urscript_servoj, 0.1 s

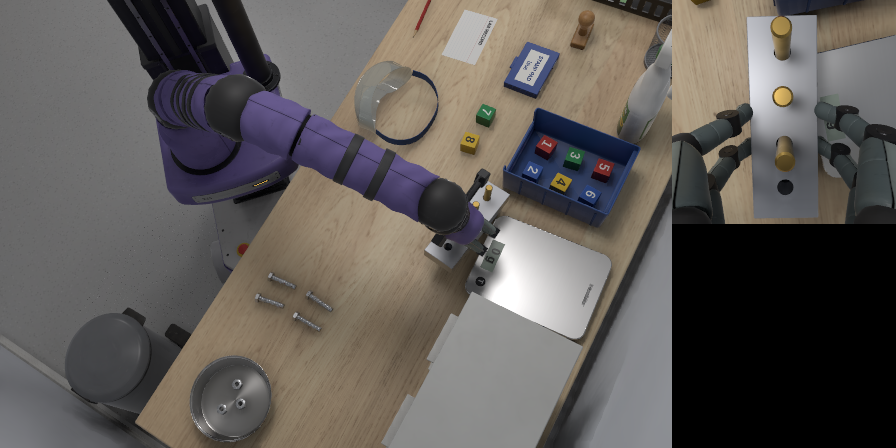R joints -30 44 21 66 3 70 8, 464 455 75, -19 22 -96, 80 60 -2, 53, tips 18 -34 146, 18 35 146, -18 34 146, -18 -34 146. Torso joints 491. Camera 895 292 1213, -41 -5 -91, 24 96 -16
servoj([-0.5315, 0.7658, 0.3600, 1.1591, 0.0539, 1.2238, 0.1358])
rq_move(148)
set_thumb([0.018, -0.034, 0.146])
set_index([0.018, 0.035, 0.146])
set_middle([-0.018, 0.034, 0.146])
set_ring([-0.018, -0.034, 0.146])
set_torso([0.491])

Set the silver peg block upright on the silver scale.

servoj([-0.6093, 0.7984, 0.2541, 1.0435, 0.0567, 1.2148, 0.4439])
rq_move(179)
set_thumb([0.018, 0.003, 0.131])
set_index([0.018, -0.017, 0.120])
set_middle([-0.018, -0.017, 0.121])
set_ring([-0.018, 0.016, 0.122])
